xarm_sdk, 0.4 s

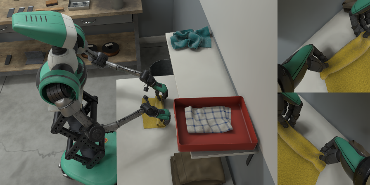R 549 -102 817, 5 8 -100, 98 17 6, 3, tips 16 34 125, 23 53 126, 3 50 127, -13 47 122, -28 49 109. L 559 70 818, 5 -10 -99, -98 20 -7, 4, tips 16 -33 125, 22 -51 126, 4 -52 126, -13 -48 122, -28 -49 109. Base. Camera 393 -1133 2241, 1 67 -74, 100 -7 -6
right.set_servo_cartesian([548.7, -101.7, 817.0, 176.3, -3.8, 100.0])
right.set_gripper_position(28)
right.move_thumb(16.3, 33.5, 125.5)
right.move_index(22.8, 53.2, 126.4)
right.move_middle(2.7, 50.2, 126.8)
right.move_ring(-12.7, 46.5, 122.1)
right.move_little(-27.7, 49.3, 109.2)
left.set_servo_cartesian([559.3, 70.3, 817.7, -176.1, -4.8, -102.1])
left.set_gripper_position(33)
left.move_thumb(15.6, -32.5, 125.4)
left.move_index(21.9, -51.1, 125.9)
left.move_middle(4.4, -51.5, 126.1)
left.move_ring(-13.0, -48.2, 121.9)
left.move_little(-28.1, -49.1, 109.4)
base.move(0.0, 0.0, 0.0)

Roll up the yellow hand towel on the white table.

right.set_servo_cartesian([576.6, -102.5, 817.7, 175.4, -3.8, 99.6])
right.set_gripper_position(0)
right.move_thumb(16.6, 53.6, 119.0)
right.move_index(20.4, 41.1, 122.0)
right.move_middle(4.5, 43.2, 123.4)
right.move_ring(-12.7, 46.4, 122.1)
right.move_little(-27.7, 49.5, 109.2)
left.set_servo_cartesian([585.5, 69.7, 818.0, -175.2, -5.0, -102.2])
left.set_gripper_position(0)
left.move_thumb(16.5, -52.1, 118.5)
left.move_index(19.6, -40.1, 121.9)
left.move_middle(4.7, -46.1, 123.7)
left.move_ring(-12.7, -46.8, 121.3)
left.move_little(-28.0, -49.3, 109.4)
base.move(-0.1, 0.0, 0.0)
